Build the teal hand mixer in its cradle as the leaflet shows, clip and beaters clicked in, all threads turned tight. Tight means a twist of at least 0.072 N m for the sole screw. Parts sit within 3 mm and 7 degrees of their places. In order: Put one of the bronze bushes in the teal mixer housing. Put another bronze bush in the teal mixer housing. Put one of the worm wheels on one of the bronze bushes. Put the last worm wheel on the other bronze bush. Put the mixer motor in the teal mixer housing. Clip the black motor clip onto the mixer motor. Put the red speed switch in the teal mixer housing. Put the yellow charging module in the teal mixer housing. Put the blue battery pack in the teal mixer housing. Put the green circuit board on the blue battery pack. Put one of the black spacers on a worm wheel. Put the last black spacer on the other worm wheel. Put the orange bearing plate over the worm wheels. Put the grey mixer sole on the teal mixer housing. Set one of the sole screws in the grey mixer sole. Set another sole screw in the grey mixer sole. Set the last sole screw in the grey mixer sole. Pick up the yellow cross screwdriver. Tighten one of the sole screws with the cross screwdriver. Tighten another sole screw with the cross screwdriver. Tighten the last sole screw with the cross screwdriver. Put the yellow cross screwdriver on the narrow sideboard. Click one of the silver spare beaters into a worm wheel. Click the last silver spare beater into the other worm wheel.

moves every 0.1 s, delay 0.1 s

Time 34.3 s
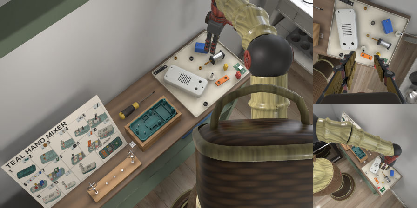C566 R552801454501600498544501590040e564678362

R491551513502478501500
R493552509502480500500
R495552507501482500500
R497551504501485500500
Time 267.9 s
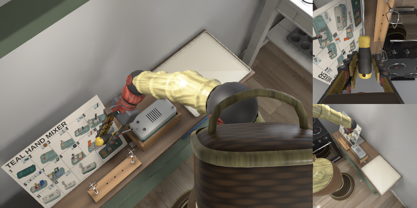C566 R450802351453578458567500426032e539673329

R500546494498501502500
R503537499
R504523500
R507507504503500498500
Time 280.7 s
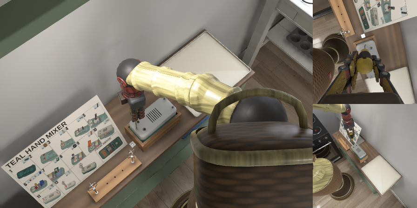C566 R477785372499600499459501591030e550663316

R500498501501438500500
R500498500501442500500
R500498500500463500500
R501498499500486500500
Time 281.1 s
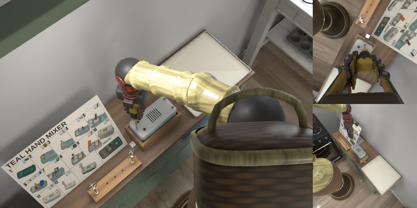C566 R476785373500600499402500520030e549663317

hold
R502498499
R502498499500499500500
hold
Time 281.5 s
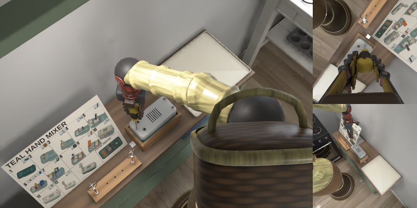C566 R476785373500600498401500515030e548663317

hold
R501500499
R501502499
R501505499
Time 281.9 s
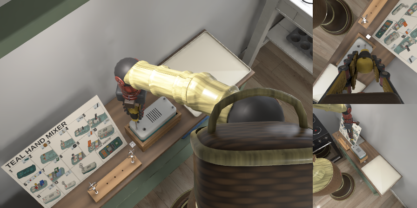C566 R476785373500600498401501514030e548663317

R502505499501513500500
R503503499500537501500
R503501498500555501500
R503501498500562501500
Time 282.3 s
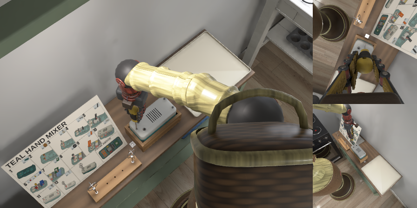C566 R477787373499600499411500546030e548663317

R502501498499562500500
R502501499499562501500
R502501498500563501500
R502501498500563501500
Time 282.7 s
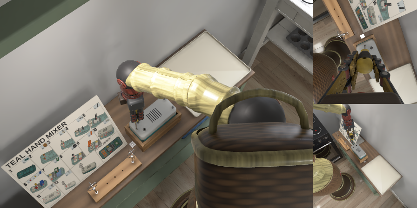C566 R477787372499600499479501598030e548663317

R502501498500562501500
R501501498500562501500
R501501498500563501500
R501501497500563501500
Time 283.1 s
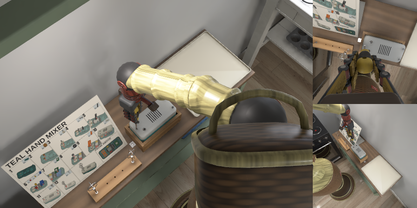C566 R477787372499600500562501578030e549663316

R501501497500563501500
R500501498500562500500
R500501499499562501500
R500501499499562501500
